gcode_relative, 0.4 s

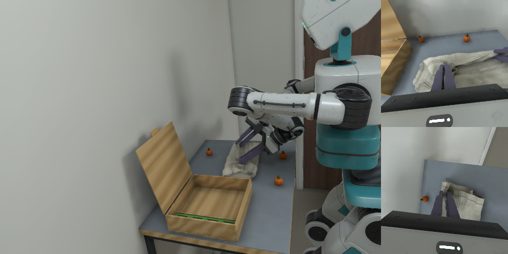R 489 -138 31, 72 4 -69, -69 -11 -72, 11. L 425 45 40, 81 13 -57, 16 -99 0, 4. Base. Camera 120 1075 609, 43 -83 -34, -90 -41 -14

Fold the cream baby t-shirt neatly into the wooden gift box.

T1 G91 G1 X-1.8 Y0.0 Z2.6 A0.0 B0.0 C0.0 S17.2
T2 G91 G1 X0.1 Y-0.1 Z-0.6 A-0.2 B0.0 C0.0 S27.8
